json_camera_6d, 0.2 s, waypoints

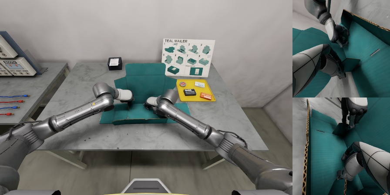R 31 95 802, 1 65 76, -78 -47 41, 24, tips 15 21 120, 18 74 120, 7 47 78, -11 44 70. L -124 22 782, -7 24 97, -99 12 -10, 0, tips 19 -43 121, 20 -57 123, 7 -48 68, -12 -46 60. Base. Head 0 49. Camera 671, 0 -66 -75
{"right": {"position": [0.031, 0.095, 0.802], "rotation": [-0.625, 0.594, -0.506, -0.781, -0.468, 0.415], "gripper": 0.024, "thumb": [0.015, 0.021, 0.120], "index": [0.018, 0.074, 0.120], "middle": [0.007, 0.047, 0.078], "ring": [-0.011, 0.044, 0.070]}, "left": {"position": [-0.124, 0.022, 0.782], "rotation": [0.138, 0.964, -0.229, -0.988, 0.118, -0.101], "gripper": 0.000, "thumb": [0.019, -0.043, 0.121], "index": [0.020, -0.057, 0.123], "middle": [0.007, -0.048, 0.068], "ring": [-0.012, -0.046, 0.060]}, "base": [0.000, 0.000, 0.000], "head": [0.000, 0.856]}

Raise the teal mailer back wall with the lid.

{"right": {"position": [0.031, 0.105, 0.814], "rotation": [-0.627, 0.592, -0.507, -0.779, -0.471, 0.414], "gripper": 0.026, "thumb": [0.015, 0.021, 0.122], "index": [0.017, 0.079, 0.123], "middle": [0.007, 0.047, 0.078], "ring": [-0.011, 0.044, 0.070]}, "left": {"position": [-0.122, 0.031, 0.791], "rotation": [0.138, 0.961, -0.238, -0.988, 0.117, -0.101], "gripper": 0.000, "thumb": [0.022, -0.065, 0.111], "index": [0.024, -0.036, 0.110], "middle": [0.007, -0.048, 0.068], "ring": [-0.012, -0.046, 0.060]}, "base": [0.000, 0.000, 0.000], "head": [0.002, 0.856]}
